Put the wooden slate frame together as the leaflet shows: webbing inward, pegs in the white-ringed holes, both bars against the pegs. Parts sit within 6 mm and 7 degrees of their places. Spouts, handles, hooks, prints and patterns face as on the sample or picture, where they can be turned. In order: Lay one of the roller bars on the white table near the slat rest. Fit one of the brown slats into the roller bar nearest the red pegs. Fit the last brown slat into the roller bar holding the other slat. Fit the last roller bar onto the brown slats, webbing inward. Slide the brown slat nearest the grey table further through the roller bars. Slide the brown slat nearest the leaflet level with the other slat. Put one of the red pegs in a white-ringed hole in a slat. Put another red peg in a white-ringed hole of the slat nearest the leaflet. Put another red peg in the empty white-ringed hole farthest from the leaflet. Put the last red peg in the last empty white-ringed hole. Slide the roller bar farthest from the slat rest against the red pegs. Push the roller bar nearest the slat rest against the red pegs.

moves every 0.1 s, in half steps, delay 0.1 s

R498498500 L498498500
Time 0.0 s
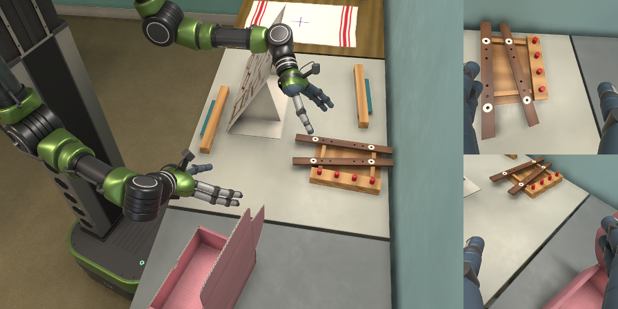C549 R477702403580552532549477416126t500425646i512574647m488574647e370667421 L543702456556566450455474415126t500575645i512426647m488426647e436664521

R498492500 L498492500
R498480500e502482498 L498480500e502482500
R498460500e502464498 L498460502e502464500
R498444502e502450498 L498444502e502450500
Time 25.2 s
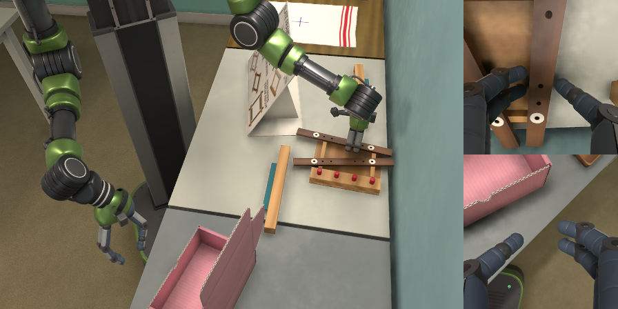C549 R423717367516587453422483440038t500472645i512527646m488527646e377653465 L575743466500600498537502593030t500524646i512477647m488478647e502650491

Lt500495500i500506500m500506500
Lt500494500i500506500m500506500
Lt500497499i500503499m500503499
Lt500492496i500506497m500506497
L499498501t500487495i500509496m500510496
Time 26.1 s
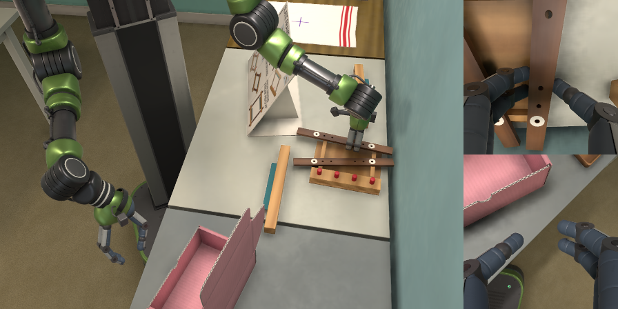C549 R423717367516587453422483440038t500472645i512527646m488527646e377653465 L575740466500600498537502593021t500520645i512482647m488482647e499651492

L404462455492494497500
L385470445489494494500
L378478441484494493500
L377484437484494493500
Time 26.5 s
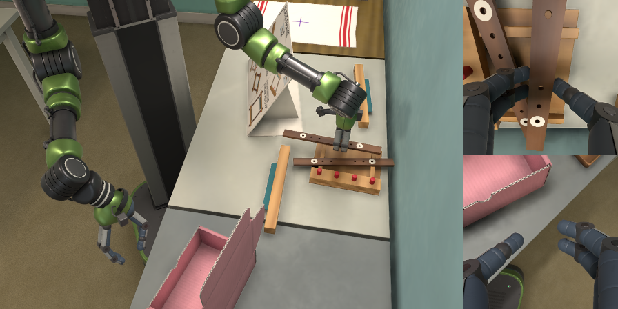C549 R422717367516587453422483440038t500472645i512527646m488527646e377653465 L559734458502600494534505594021t500520645i512482647m488482647e486653498

L377490437484494493500
L375496435484494493500
L374498437486496494500
L375500438489496497500
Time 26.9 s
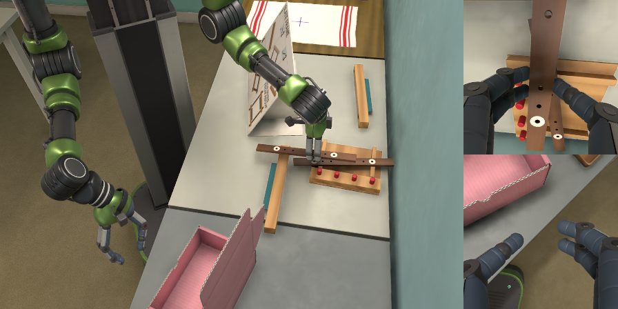C549 R422717367516587453422483440038t500472645i512527646m488527646e377653465 L538733446508599485531511594021t500520645i512482647m488482647e479653506

L375502438492496497500
L375504435494496500500
L374506436
L375508435499498504500
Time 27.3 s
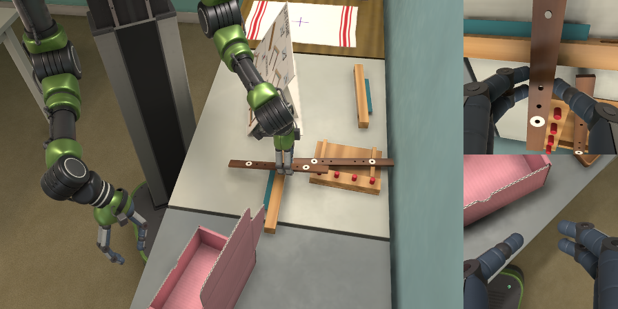C549 R422717367516587453422483440038t500472645i512527646m488527646e377653465 L519733437511598482530514594021t500520645i512482647m488482647e479653508

L374508436501496504500
L375508435504496507500
L375510435507496510500
L377512436513496513500
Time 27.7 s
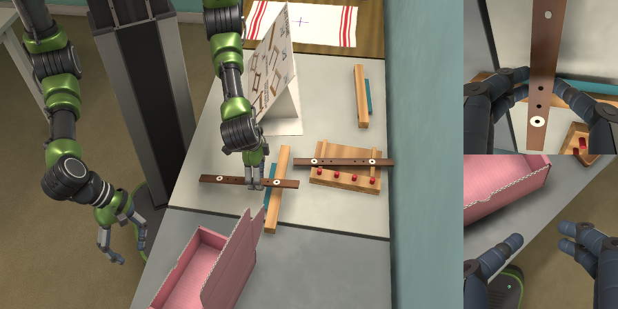C549 R422717367516587453422483440038t500472645i512527646m488527646e377653465 L498734425510598483527514595021t500520645i512482647m488482647e481653501

L380514436518496516500
L390516438521496518500
L422528451520498517500
L456540468516498513500
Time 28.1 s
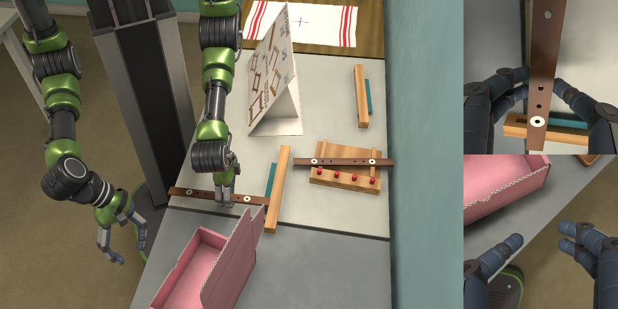C549 R422717367516587453422483440038t500472645i512527646m488527646e377653465 L477737415503600492524507597021t500520645i512482647m488482647e479651483

L493540484
L511532494
L520518497
L516510499
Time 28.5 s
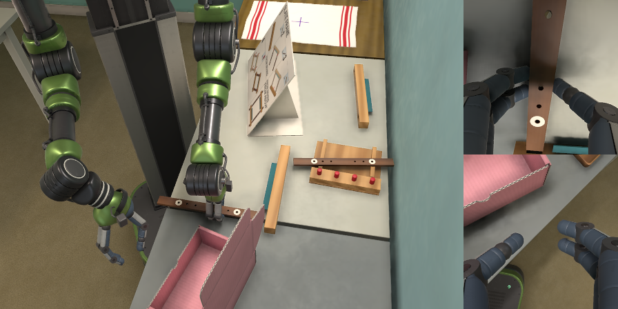C549 R422717367517587453422483440038t500472645i512527646m488527646e377653465 L473744410498600499523501597021t500520645i512482647m488482647e477647470

L510502499
hold
hold
hold
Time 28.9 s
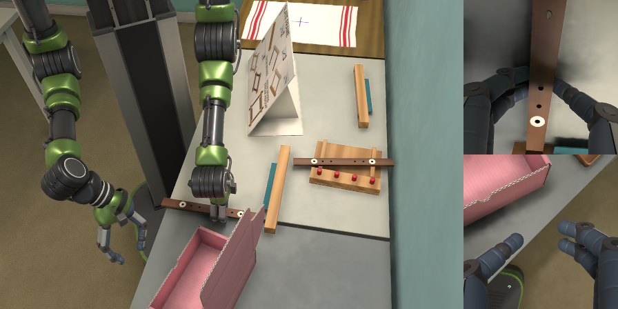C549 R422717367517587453422483440038t500472645i512527646m488527646e377653465 L475745410497600499523502597021t500520645i512482647m488482647e478647469

hold
L504500501499500499500
L510500501497500497500
L514500500
L513500499
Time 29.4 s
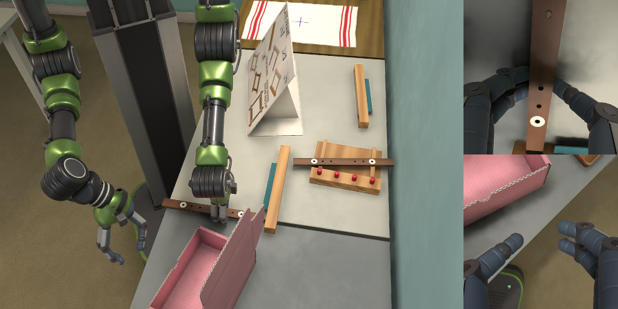C549 R422717367517587453422483440038t500472645i512527646m488527646e377653465 L476745410498600498523502597021t500520645i512482647m488482647e478647469

L510500499
L508500500
L508502500
L508502500
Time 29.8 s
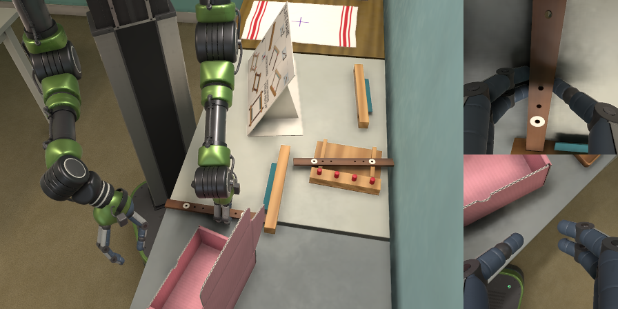C549 R422717367517587453422483440038t500472645i512527646m488527646e377653465 L477745409499600498523502597021t500520645i512482647m488482647e478647469

L510500499
L511500500
L510498501
hold
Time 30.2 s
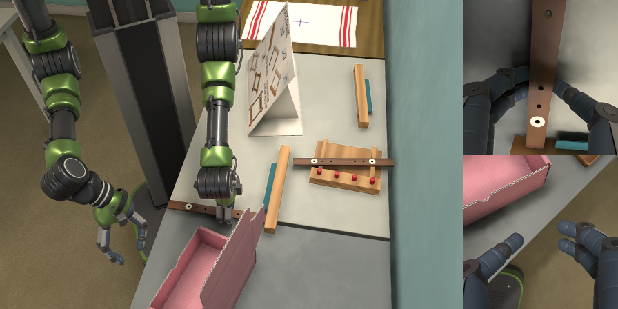C549 R422717367517587453422483440038t500472645i512527646m488527646e377653465 L479746409499600498523502597021t500520645i512482647m488482647e479647468

hold
hold
L507500499
L514498497497500500500
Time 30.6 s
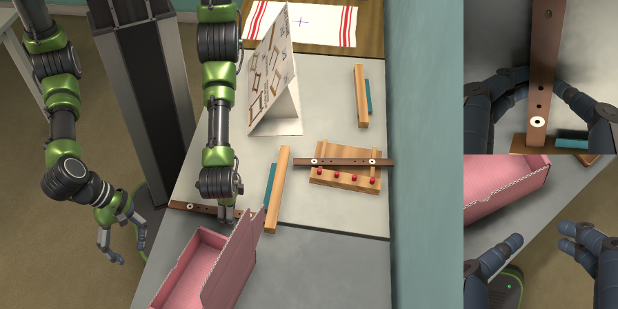C549 R422717367517587453422483440038t500472645i512527646m488527646e377653465 L480746409499600498523502597021t500520645i512482647m488482647e479647468

L524498496
L528498497
L533498496
L535498493
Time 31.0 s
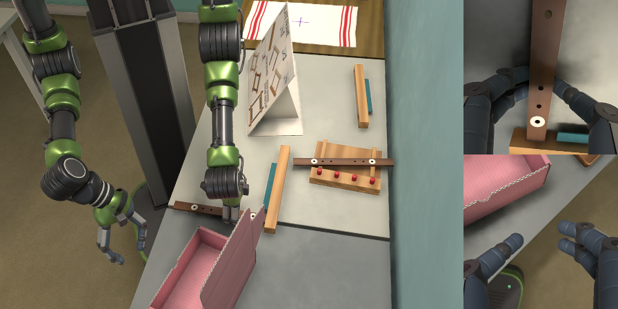C549 R422717367517587453422483440038t500472645i512527646m488527646e377653465 L484746408499600497523504597021t500520645i512482647m488482647e480647468

L535498493
L534498494t500491497i500508498m500508498
L525500497t500497499i500503499m500503499
L517500497500502497500t500501500i500499500m500499500
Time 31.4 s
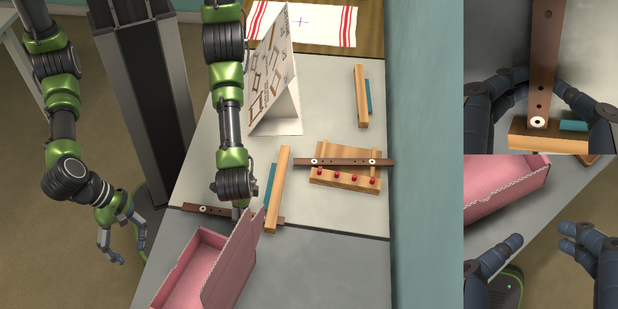C549 R422717367517587453422483440038t500472645i512527646m488527646e377653465 L490746407499600497523504597022t500520645i512481647m488482647e483646466

Lt500502500i500498500m500498500
Lt500503500i500497500m500497500
L500500503499500499500t500504500i500496500m500496500
Lt500508500i500494499m500493499
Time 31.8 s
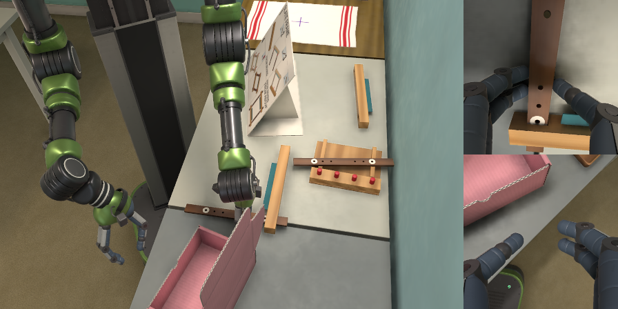C549 R422717367517587453422483440038t500472645i512527646m488527646e377653465 L491746406500600497524503597028t500523645i512478647m488478647e483645465

Lt500508501m500495500
L500500503t500508501i500497500
L500494503
L500480503t500505500
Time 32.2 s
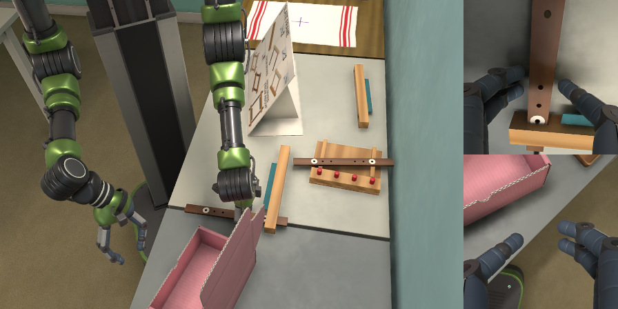C549 R422717367517587453422483440038t500472645i512527646m488527646e377653465 L491746406500600496524504597039t500529645i512474646m488474647e483646466

L510460507494498497500t500502500
L530440518489496492500t500497500
L558434535482494487500t500496500
L585440551480494486500
